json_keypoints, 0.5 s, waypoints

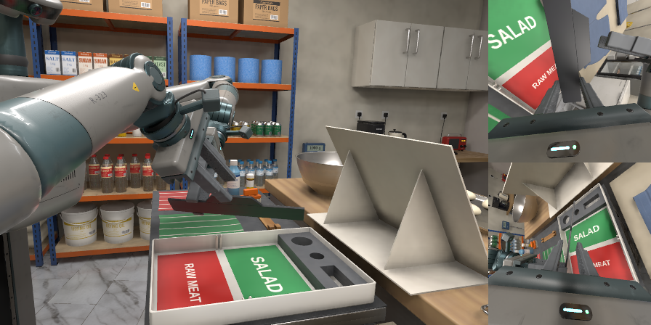R 516 -16 230, 34 66 -67, 0 -71 -71, 34. L 435 54 168, 0 -71 -71, 0 -71 71, 49. Base. Camera 654 -593 387, -17 97 -18, 98 18 3
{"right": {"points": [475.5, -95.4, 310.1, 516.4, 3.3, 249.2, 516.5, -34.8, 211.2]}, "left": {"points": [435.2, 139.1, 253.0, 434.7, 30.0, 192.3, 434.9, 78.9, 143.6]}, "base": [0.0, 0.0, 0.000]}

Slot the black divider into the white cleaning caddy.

{"right": {"points": [499.1, -44.3, 261.2, 540.3, 53.3, 198.8, 540.7, 14.5, 161.5]}, "left": {"points": [435.3, 139.4, 253.1, 435.0, 34.9, 187.8, 435.2, 74.5, 148.3]}, "base": [-0.1, 0.2, 0.000]}
